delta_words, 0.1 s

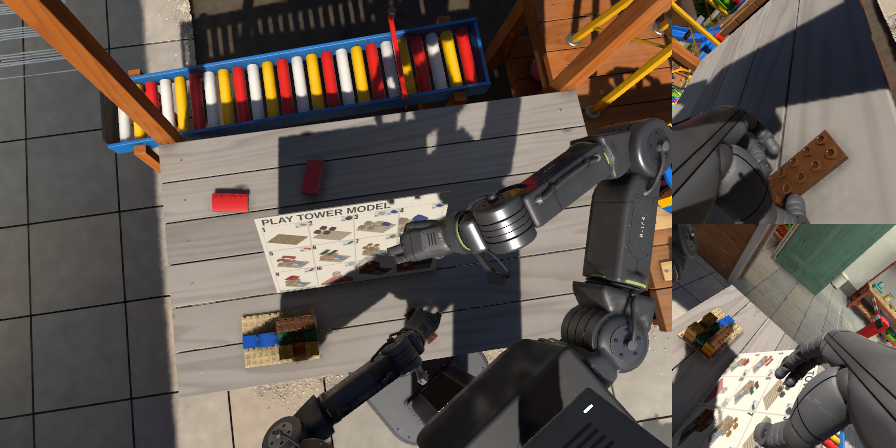R 152 785 85, 0 100 0, -99 0 -13, 42, tips 13 12 104, 20 67 106, 6 66 105, -8 34 55, -18 33 50. L 235 1161 -63, 0 100 0, -76 0 -65, 27, tips 13 -12 91, 13 -66 92, 5 -37 62, -9 -34 55, -18 -33 50. Base. Camera 1933, 1 98 17, 100 -1 0

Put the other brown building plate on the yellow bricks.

R right 0 close 1t500500500m500500500r500501499l500500500 L right 1 down 14 close 7t501495500i501505500m500500500r500500501l500500500 B500500500
